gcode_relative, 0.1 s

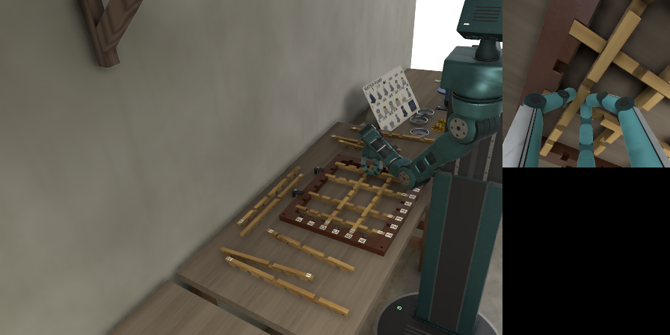R -221 -400 35, -3 -2 -100, 100 0 -3, 13, tips 0 -27 153, 8 5 148, -7 4 151. Base. Camera 1278 163 1072, -65 -55 -52, -58 81 -12

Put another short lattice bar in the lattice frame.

G91 G1 X2.0 Y0.0 Z4.0 A-0.2 B-0.9 C0.0 S18.1
M100 (thumb) 0.0 -3.3 -0.6
M100 (index) 4.9 2.5 1.2
M100 (middle) -4.7 2.4 0.1
